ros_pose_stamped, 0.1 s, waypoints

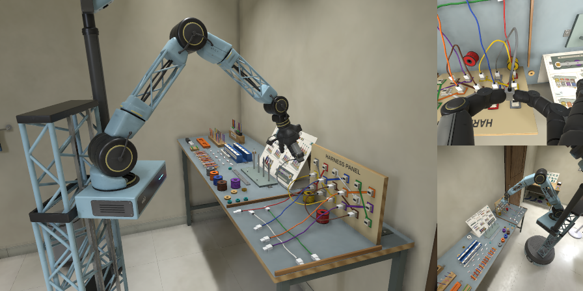R 739 407 225, 38 12 -92, -25 97 2, 11, tips 0 -19 156, 30 126 156, 0 15 160, -30 126 155. Base. Camera 555 -997 719, -12 95 -29, 99 11 -4
pose: {position: {x: 0.7390, y: 0.4073, z: 0.2252}, orientation: {x: -0.120, y: 0.972, z: 0.035, w: 0.199}}
gripper: {position: 0.0114}
thumb: {thumb_x: 0.0000, thumb_y: -0.0194, thumb_z: 0.1561}
index: {index_x: 0.0303, index_y: 0.1257, index_z: 0.1557}
middle: {middle_x: 0.0000, middle_y: 0.0153, middle_z: 0.1595}
ring: {ring_x: -0.0303, ring_y: 0.1262, ring_z: 0.1553}
base: {forward: 0.0000, left: 0.0000, turn_left: 0.000}

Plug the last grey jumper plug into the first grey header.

pose: {position: {x: 0.7853, y: 0.4305, z: 0.1972}, orientation: {x: -0.215, y: 0.956, z: 0.054, w: 0.191}}
gripper: {position: 0.0000}
thumb: {thumb_x: 0.0000, thumb_y: -0.0100, thumb_z: 0.1518}
index: {index_x: 0.0303, index_y: 0.1259, index_z: 0.1555}
middle: {middle_x: 0.0000, middle_y: -0.0036, middle_z: 0.1485}
ring: {ring_x: -0.0303, ring_y: 0.1261, ring_z: 0.1561}
base: {forward: 0.0001, left: 0.0000, turn_left: 0.000}
